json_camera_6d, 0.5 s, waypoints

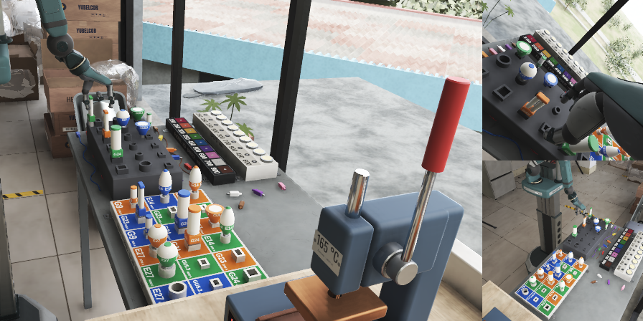R -464 -181 1600, -9 90 42, 88 -12 46, 37, tips 15 11 124, 15 83 125, 6 43 74. Base. Camera 787, 10 -90 -42
{"arm": {"position": [-0.464, -0.181, 1.600], "rotation": [-0.467, -0.415, 0.781, 0.879, -0.123, 0.460], "gripper": 0.037, "thumb": [0.015, 0.011, 0.124], "index": [0.015, 0.083, 0.125], "middle": [0.006, 0.043, 0.074]}, "base": [0.000, 0.000, 0.000]}

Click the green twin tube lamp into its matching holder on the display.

{"arm": {"position": [-0.464, -0.181, 1.599], "rotation": [-0.466, -0.414, 0.782, 0.880, -0.123, 0.459], "gripper": 0.037, "thumb": [0.015, 0.011, 0.124], "index": [0.015, 0.083, 0.125], "middle": [0.006, 0.043, 0.074]}, "base": [-0.117, 0.000, 0.000]}
